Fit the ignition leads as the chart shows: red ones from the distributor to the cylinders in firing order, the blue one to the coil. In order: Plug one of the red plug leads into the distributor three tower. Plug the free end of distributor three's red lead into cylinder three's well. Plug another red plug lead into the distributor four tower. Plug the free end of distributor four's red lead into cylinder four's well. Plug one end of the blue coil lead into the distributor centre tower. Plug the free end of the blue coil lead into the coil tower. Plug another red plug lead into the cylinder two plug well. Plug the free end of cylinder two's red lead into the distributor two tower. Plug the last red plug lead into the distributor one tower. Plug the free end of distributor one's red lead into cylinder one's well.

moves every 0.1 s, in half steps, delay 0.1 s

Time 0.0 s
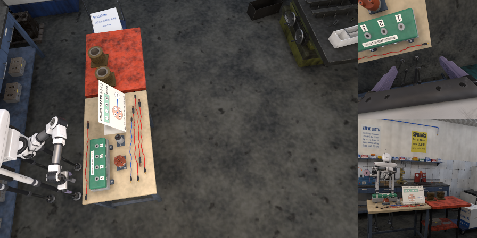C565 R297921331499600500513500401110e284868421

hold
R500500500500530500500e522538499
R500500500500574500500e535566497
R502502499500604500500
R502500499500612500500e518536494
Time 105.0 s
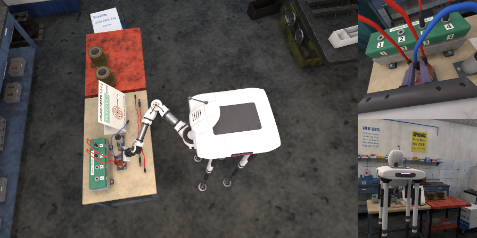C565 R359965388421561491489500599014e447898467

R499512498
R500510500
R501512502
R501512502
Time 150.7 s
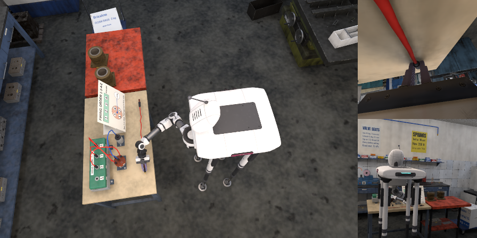C565 R410999371508570429599500511014e476962469

R502428503517486503500
R502408506525480504500e429414515
R499414508529476506500
R495428511530474508500
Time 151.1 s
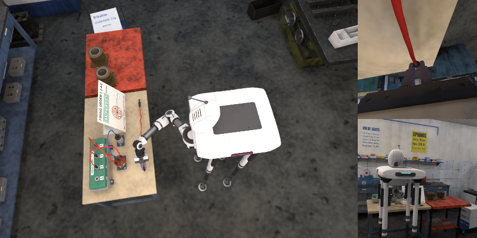C565 R410990371512578438598500519014e467952471

R493448510529474509500
R490460510527474510500
R487468509528474512500
R485470511528474512500
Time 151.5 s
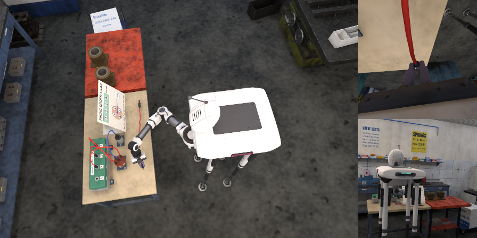C565 R409977373516590459593501537014e453936469

R485470511528474514500e457434475
R485470511526474516500e463434477
R483472510525474517500
R480474510524474520500
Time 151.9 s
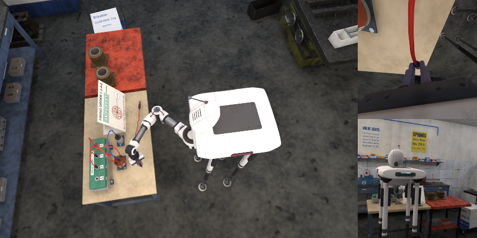C565 R406970375512597481584500554014e444922464

R478476511524474520500
R478478511524474520500
R475480510523474521500
R471482508521474522500
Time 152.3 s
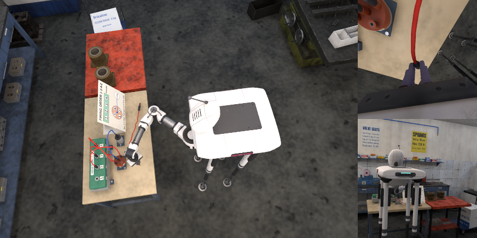C565 R401965377501600499572500569014e439912459

R471484508519474523500e491458484
R469486508519474526500
R468488506517474527500
R466490508514474527500
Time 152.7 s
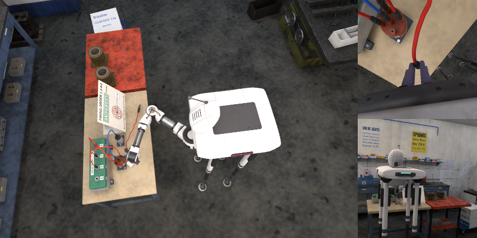C565 R395961379483598513558500582014e437903456

R463492507514474527500
R463492507513474528500
R464492504513474528500e506476501
R464492504511474529500
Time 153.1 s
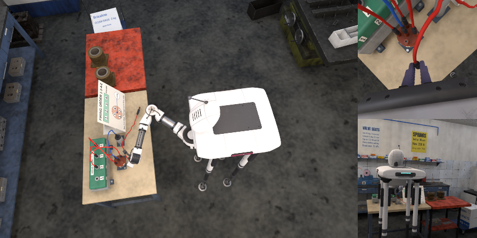C565 R387959380461591518541500591014e437899456

R464494504510476530500
R458496503507474530500
R449502505506476528500
R434520508503484520500e503512508
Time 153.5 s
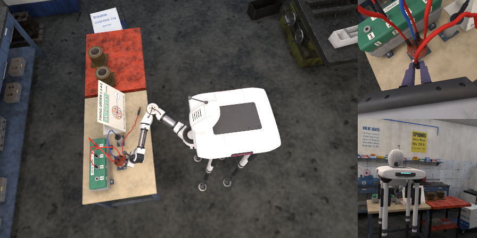C565 R379958381440579515523500597014e439897458

R425536510501492512500e494520499
R446540507501496504500
R475538503
R493522500
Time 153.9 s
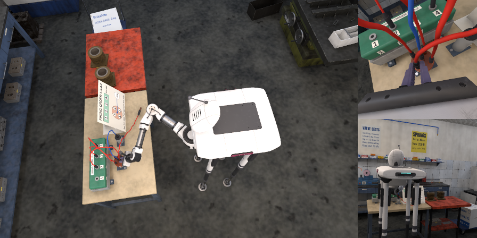C565 R366963383432572511515500599014e439901458

hold
hold
hold
hold
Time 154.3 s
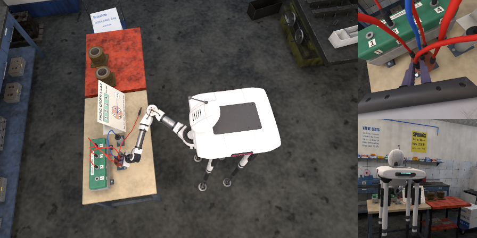C565 R365966383431572511515500599014e438903458

R498502501
R498506501
R497510500502500499500
R499512498
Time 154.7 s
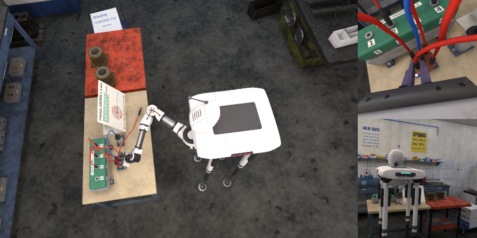C565 R365967383431572511515500599014e438903458

R500512500
R502512499
R500512500
R500512500
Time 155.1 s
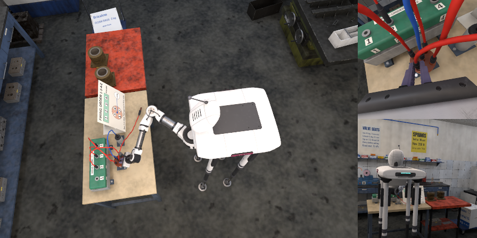C565 R365969383432572511515499599014e438905457

R500512500e498500497
R500514500
R500514500
R500516500
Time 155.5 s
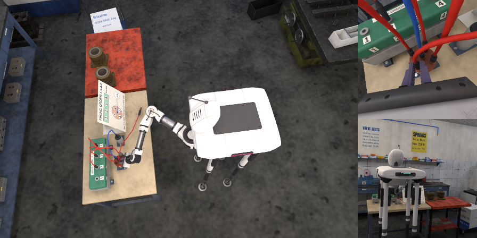C565 R365971382431572511515499599014e437905457

R500516500
R500520500
R500524500
R498524501499500496500
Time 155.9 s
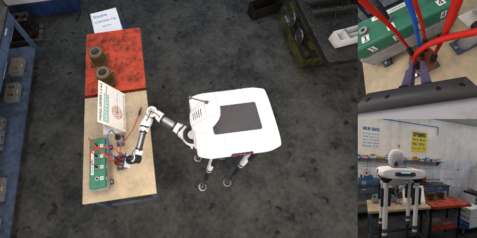C565 R365973382431571511515499599014e437907457

R498522501
R498524501
hold
hold
R498514501499500496514
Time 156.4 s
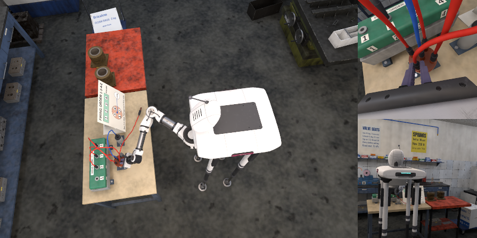C565 R365973382430571511515499599014e437908457

R498504501499500496509
R498502501
hold
hold
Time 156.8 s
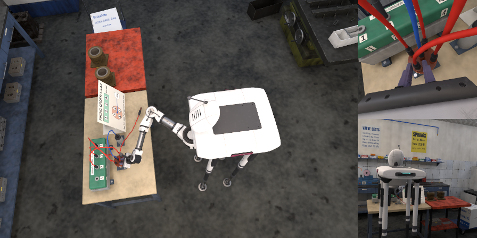C565 R365974383431572511515499599023e437908457

hold
hold
hold
hold
R525472497500500497500e505474504
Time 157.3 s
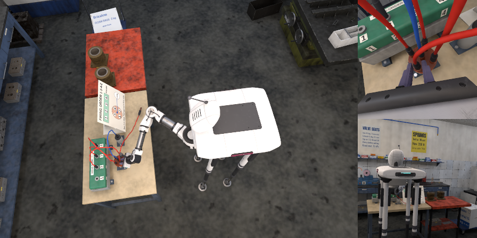C565 R365973383432572511515499599023e437907457

R550448498499498496507e516458515
R559440516500490490500e538450539
R553452538497482482500e560454558
R535472554497476475500
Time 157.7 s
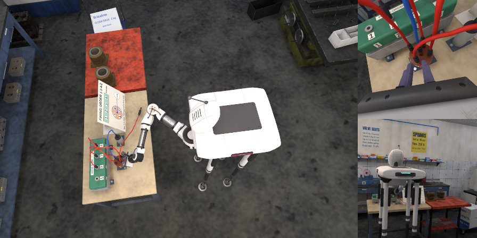C565 R373965383434575509512499599023e441900461

R520490562498474474500
R511498566500474473500
R511498566500474473500
R512496568502474472500e546484529
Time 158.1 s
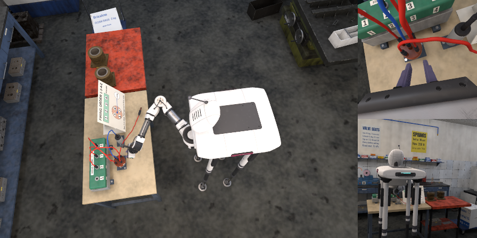C565 R378962396448586498494499600030e455895473

R512498568504474472500e539484523
R511498569506474474500e529492516
R511500569506472474500e522500513
R511500569508472474500
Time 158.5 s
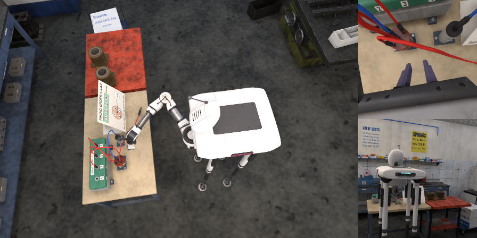C565 R381961410468594493476499597030e463892478

R512502571510474473500
R512504571511474475500
R510506572512474476500e495496496
R510508572512474476500e490494493
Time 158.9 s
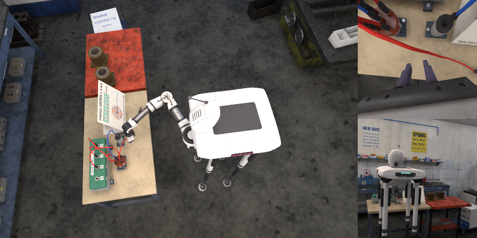C565 R384961426488599495457500590030e465893480

R509508573515474477500e489492491
R509510573516474478500e486496491
R509512573516474478500e485494489
R509514573517474480500
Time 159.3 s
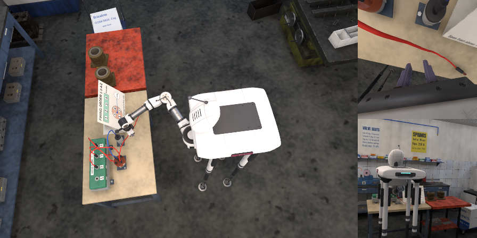C565 R386963441505600504441500581030e463892478

R507514574520474480500
R505516575520474480500
R504518574520474480500e483498487
R505520575523474483500e485496489
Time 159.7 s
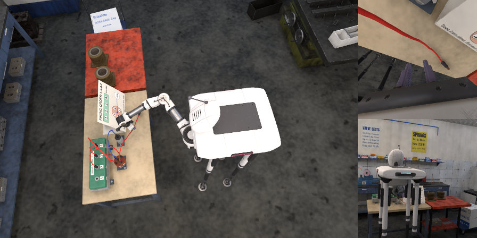C565 R387966457518596520427500568030e460892476

R504520574524472485500e486500491
R504522574524474485500e490502493
R503524575522474486500e490502493
R501522576523474488500
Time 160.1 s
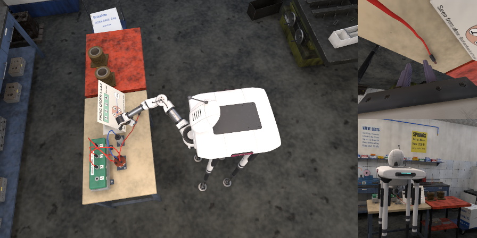C565 R388970472524589539415500553030e457892474

R501522573526474488500
R501528573527474490500
R501538573524474492500e496512501
R502556560518480494500e494526502
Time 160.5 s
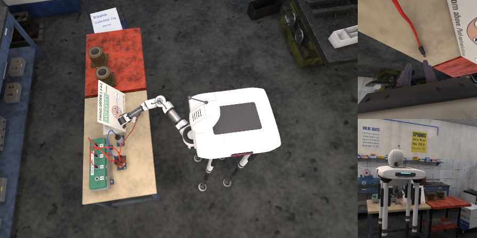C565 R389975488523577559407501536030e456894474

R503568545512488496500e490536500
R503564525
R501546512
R502526503
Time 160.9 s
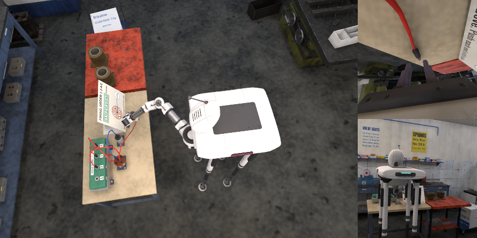C565 R389987499520571568404501526030e454900474

hold
R500500500501500502500
hold
R500500500
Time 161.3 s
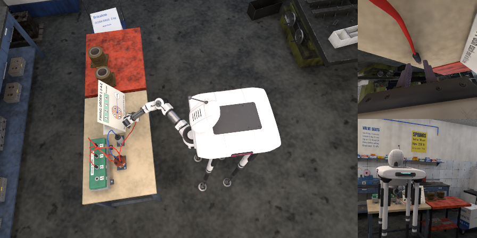C565 R389991499519571568403501526030e454902474

hold
hold
R507510522500496500492
R512520541498492501500e525516521
R511526539498494501500e529528523
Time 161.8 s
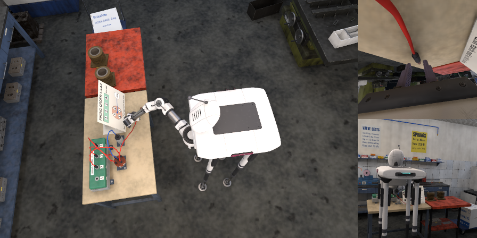C565 R390992502518570569403500524030e455903474

R508528524e518530514
R504528512500498500500
R502524506
R500514503
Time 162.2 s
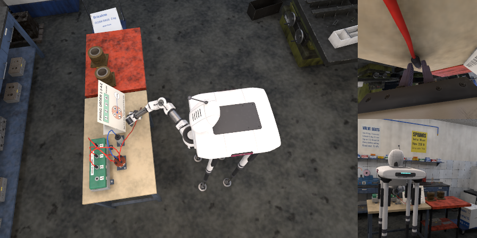C565 R392998507516571569402500522022e459908478

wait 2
R499500498500500500478
hold
R500500500
hold
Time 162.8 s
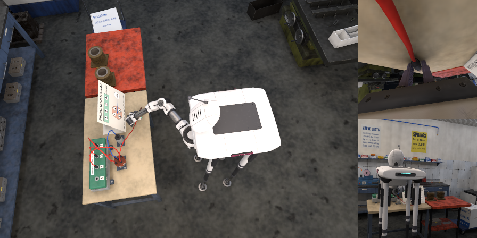C565 R392999507516571569402500522022e458910477

hold
hold
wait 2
R501462494494508502500
R502426486486516505500
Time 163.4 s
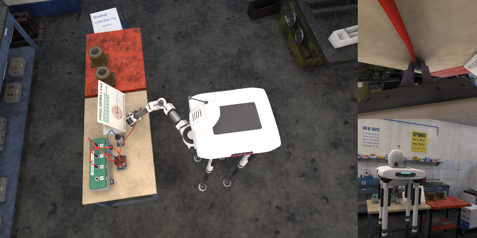C565 R392999507516571569402500522018e458909478

R505408466480522507500
R511412445478526507500e520452507
R513428419478526507500e514456502
R515448402478526507500e514468502
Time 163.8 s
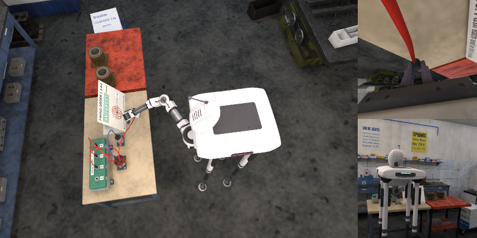C565 R393982500521580556407499536018e463900480

R517464391479524508500e510484503
R517470388480524510500e510486503
R516474387483522510500
R515474385483522510500
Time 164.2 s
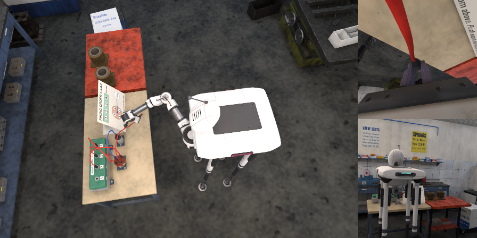C565 R396974479523589540414499551018e466895480

R515476385483524510500e503496500
R516476387481524511500e503496500
R512474385482522513500e500498500
R509474384483524515500e496500498
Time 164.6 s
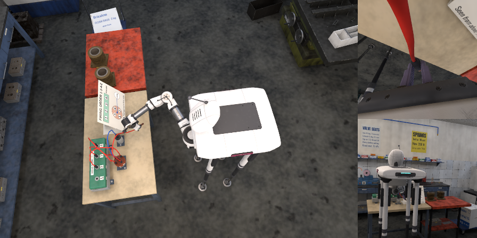C565 R399968455520595525424499565018e466894480

R502476384483524515500e488502494
R498478385485524516500e484504492
R491480385485526516500e474502484
R485480387486526518500e469504481
